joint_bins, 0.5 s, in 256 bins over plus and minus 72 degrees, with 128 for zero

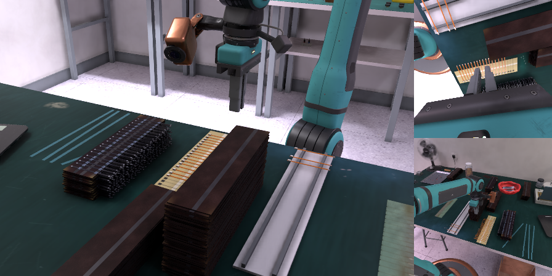R joints 18 -19 123 0 74 76, 442 -123 150, 3 -1 -100, 100 -6 3, 10. Camera 1165 100 470, -82 -33 -47, -37 93 1

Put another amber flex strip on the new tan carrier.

107 119 145 128 117 149 23
